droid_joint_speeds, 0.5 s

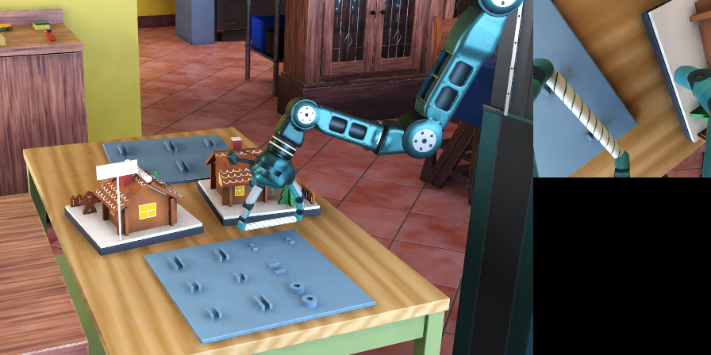R joints 26 17 92 12 -77 128, 488 -224 78, -4 -34 -94, -93 -33 16, 131, tips 0 -80 153, 56 33 155, -67 39 152. Torso joints 716. Base. Camera 1385 1136 783, -51 -78 -36, -84 54 2

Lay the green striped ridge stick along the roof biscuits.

[0.42, 0.25, 0.08, 0.17, -0.40, -0.23, 0.21, 0.000, 0.000, 0.000, 0.000, 0.000, 0.000, -0.002, -0.002, 0.001, 0.000, 0.000, 0.000, 0.000]
